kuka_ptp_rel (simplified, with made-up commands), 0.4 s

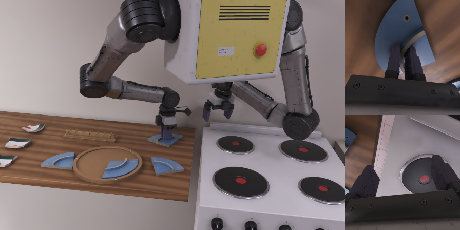R joints -15 19 -19 132 8 -99 27, 292 -194 114, 21 3 -98, 1 -100 -3, 94. L joints 49 17 -99 93 47 -74 -9, 355 4 21, 0 0 -100, -100 10 0, 12. Torso joints 671. Base. Camera -875 561 678, 84 -39 -38, -41 -91 5

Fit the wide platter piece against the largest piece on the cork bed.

L: PTP_REL {A1 0.58, A2 0.35, A3 0.31, A4 1.47, A5 0.39, A6 -1.02, A7 0.49}
L: GRIP(0.0)
